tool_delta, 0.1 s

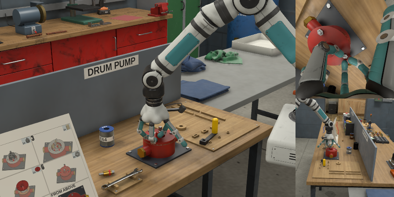R 25 693 1427, 4 99 12, -78 11 -62, 18, tips 0 -17 133, 113 -37 129, 10 14 133, -10 13 133, -112 -37 130. Base. Camera 1613, 0 35 94, 100 1 0

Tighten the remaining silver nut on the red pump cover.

R500501503500500500499t500500500i500500500m500500500r500500500l500500500 B500500500
